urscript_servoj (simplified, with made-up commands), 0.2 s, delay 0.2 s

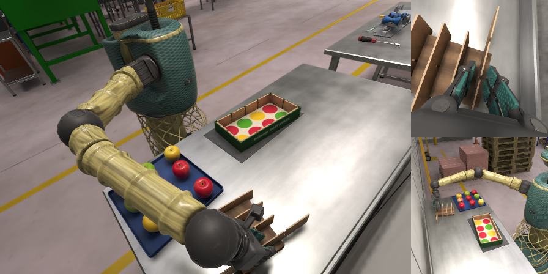R joints 109 57 65 59 129 76 -68, 900 -580 50, 20 42 -88, 90 -44 0, 27. Torso joints 499. Camera 966 -766 599, -51 54 -67, 80 58 -14
servoj([1.8982, 0.9862, 1.1263, 1.0257, 2.2584, 1.3251, -1.1854])
rq_move(194)
set_torso([0.499])

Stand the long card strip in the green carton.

servoj([1.8983, 0.9878, 1.1263, 1.0269, 2.2585, 1.3239, -1.1857])
rq_move(255)
